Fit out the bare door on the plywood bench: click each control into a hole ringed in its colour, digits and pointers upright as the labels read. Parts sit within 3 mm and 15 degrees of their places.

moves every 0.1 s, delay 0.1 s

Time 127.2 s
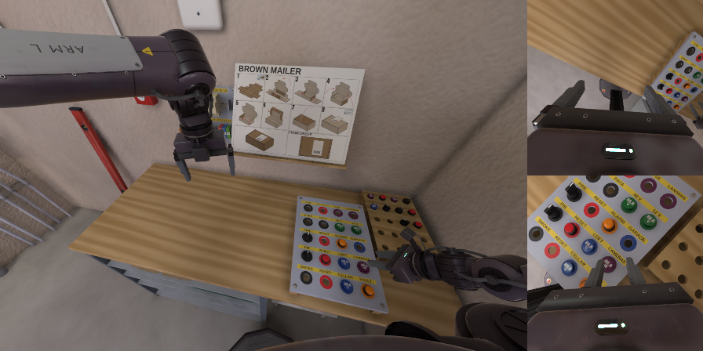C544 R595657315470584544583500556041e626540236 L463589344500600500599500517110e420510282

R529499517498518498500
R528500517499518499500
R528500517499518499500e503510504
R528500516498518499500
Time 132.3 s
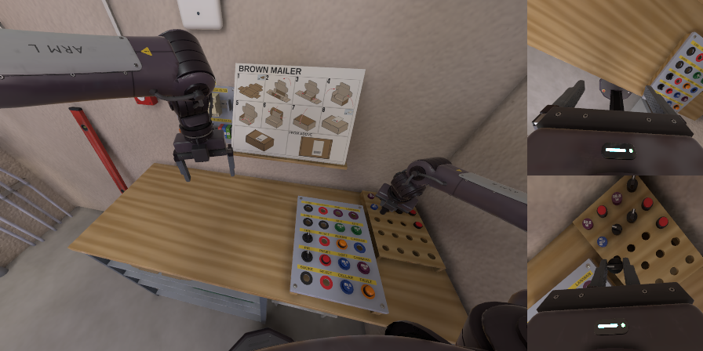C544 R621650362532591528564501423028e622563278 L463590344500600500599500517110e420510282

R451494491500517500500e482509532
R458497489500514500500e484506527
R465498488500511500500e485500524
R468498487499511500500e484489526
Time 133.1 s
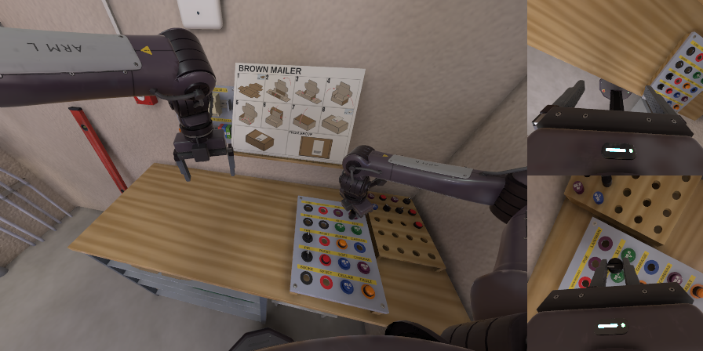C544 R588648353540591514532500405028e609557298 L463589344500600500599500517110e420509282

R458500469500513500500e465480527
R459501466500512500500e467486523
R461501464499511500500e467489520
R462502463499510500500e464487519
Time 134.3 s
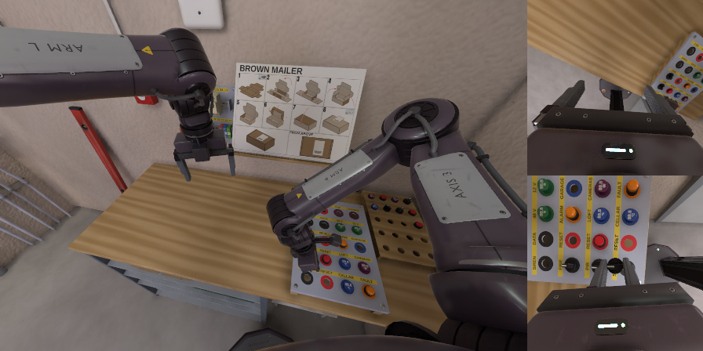C544 R541655306542591497492500400028e563545321 L464589344500600500599500517110e421509282

R493509490500501501500
R497506495
R500503498
hold
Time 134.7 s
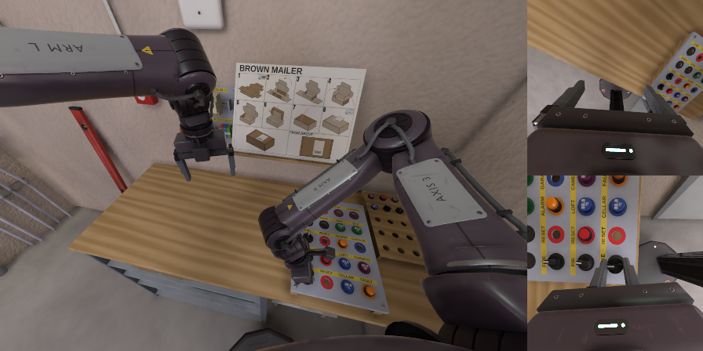C544 R538659302542591496490500400028e561548322 L463589344500600500599500517110e421509282

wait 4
R500500499
hold
R500500499
hold
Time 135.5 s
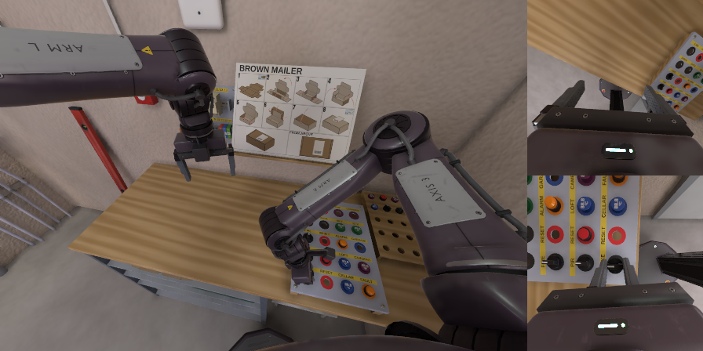C544 R538659303542591496490500400028e561548322 L463589344500600500599500517110e421509282

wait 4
R500503499
R500507499
R501509499
R501510499
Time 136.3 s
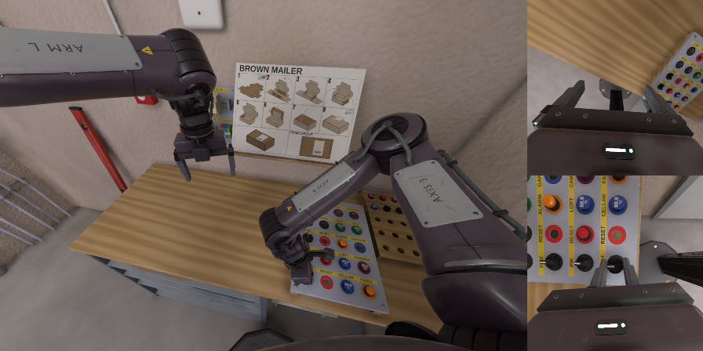C544 R538661303542591496490500400028e561549322 L463589344500600500599500517110e421509282

R500512499
R500514498
R500515499
R500514499
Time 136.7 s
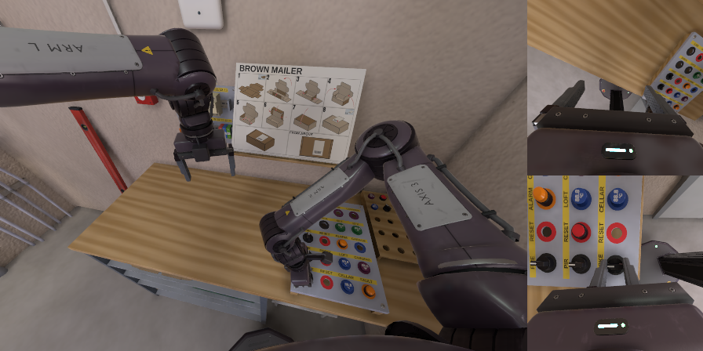C544 R538667303542591496490500400028e559553322 L463589344500600500599500517110e421509282

R500510499
R500510499500500500500
R500511499
hold
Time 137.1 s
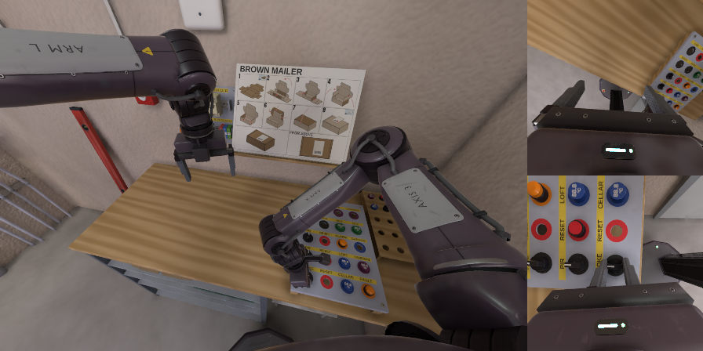C544 R539669304543590496490500400028e558556323 L463589344500600500599500517110e421510283

hold
hold
R500506499e499500500
R500501499
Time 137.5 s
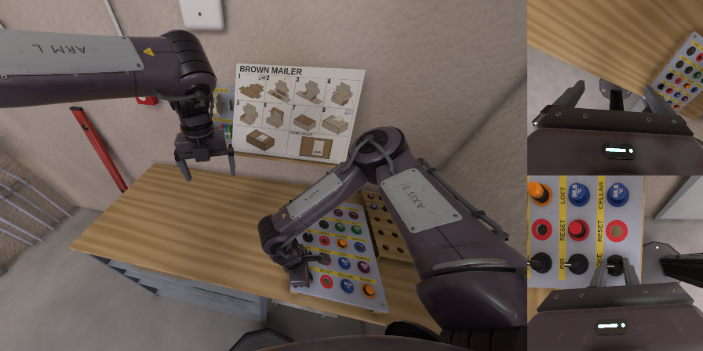C544 R538669304543590496490500400028e557555324 L463590345500600500599500517110e421510283

R500499499
R500498499
hold
hold
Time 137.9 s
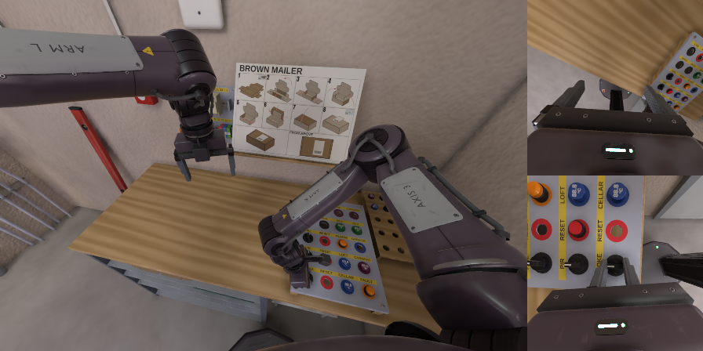C544 R538669303543590496490500400028e557555322 L463589344500600500599500517110e421509282

hold
hold
R500499499500500500500
hold
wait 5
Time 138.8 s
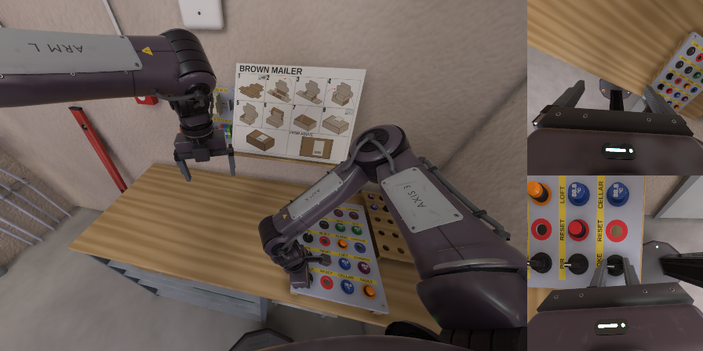C544 R538669303543590496490500400028e557555322 L463589344500600500599500517110e421509282

hold
R500499499500500500513
hold
hold
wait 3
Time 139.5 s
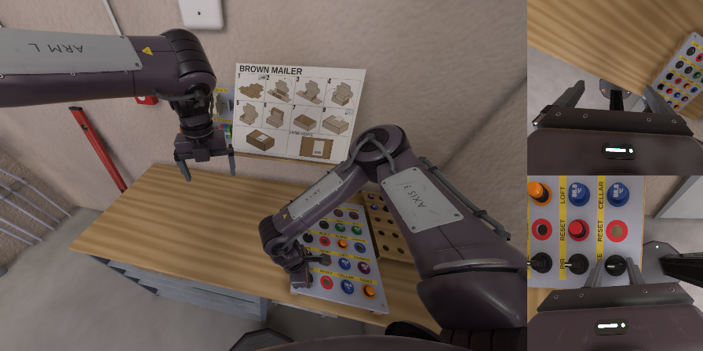C544 R538669303543590496490500400041e557555322 L463589344500600500599500517110e421510282

R500498499
R500493499
R500486499
R500480499
R502477501
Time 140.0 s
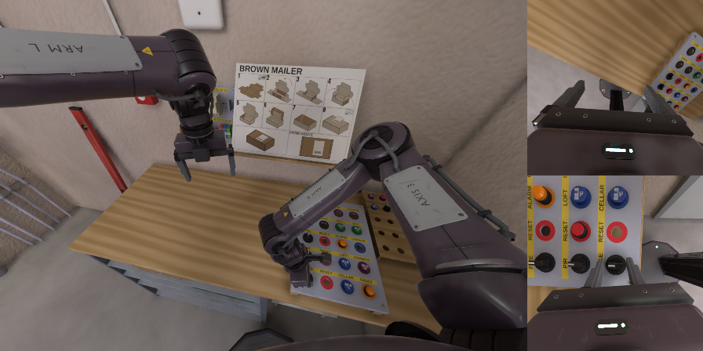C544 R538666303542590496490500400041e559553322 L463589344500600500599500517110e421510282

R509481510
R518487522500499500500
R526492532500498501500
R531495537500497501500e529485492
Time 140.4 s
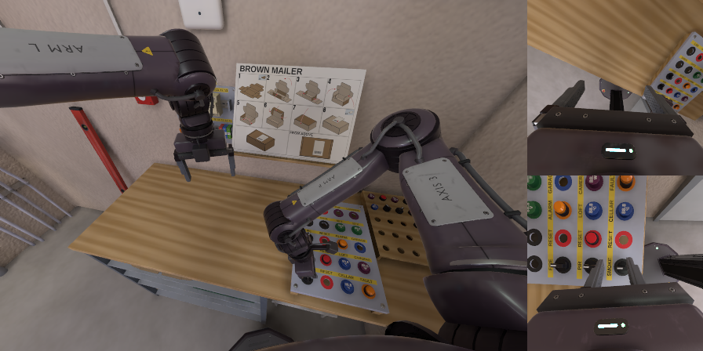C544 R544658310542591496492500400041e570544320 L464589344500600500599500517110e421510282

R535496538500497502500e531487489
R536497537501497503500e535493487
R537498535501496503500e540502485
R538498534500495503500e542511483
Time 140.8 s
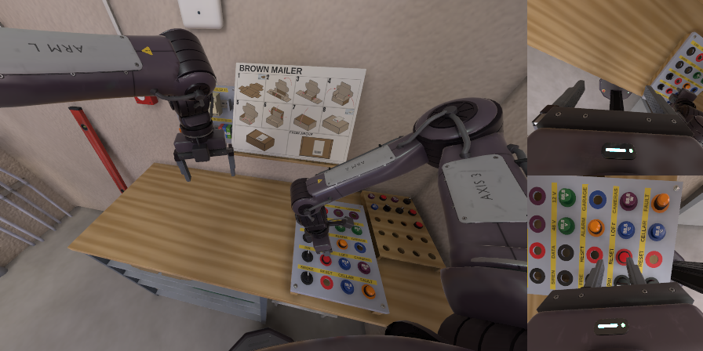C544 R557656325539592498495500400041e581540316 L463589344500600500599500517110e421509282

R540499532500495504500e543515479
R542500529501494504500e539515477
R544500526501493504500e536516475
R545500523500493504500e533519474
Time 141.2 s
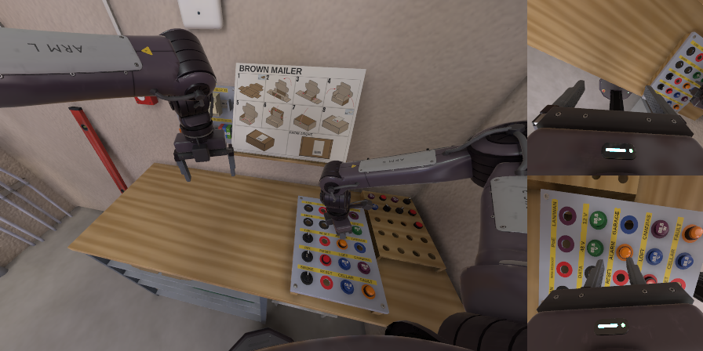C544 R575656340534594501503500400041e600546306 L463589344500600500599500517110e420509282

R546501520500493504500e527516475
R548501517500492503500e520512479
R548501514500492501500e516510481
R549501511501492499500e513508483
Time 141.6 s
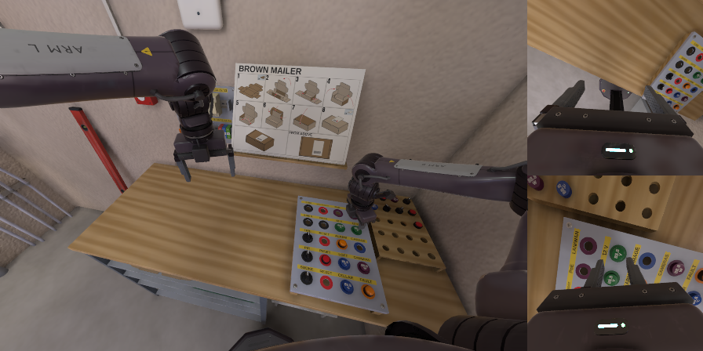C544 R599657350527596504515500401041e614553292 L463589344500600500599500517110e420509282

R551501508501491498500e512509485
R552501506501491496500e510509485
R552502503502491494500e508506487
R552502502503491493500
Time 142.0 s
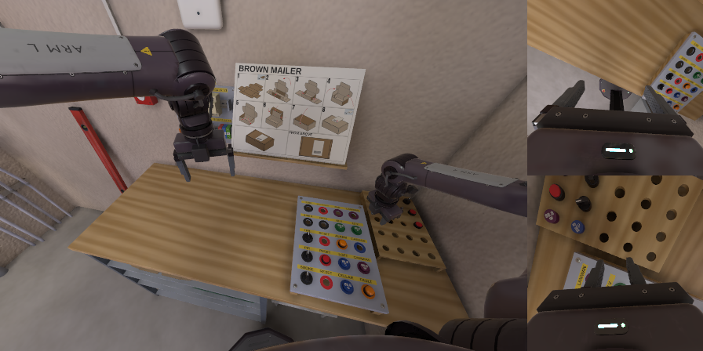C544 R622659354530595509528500404041e619557284 L463589344500600500599500517110e420510282

R553502501503492492500
R553503499503493492500
R552504499504493492500
R550505499504493493500
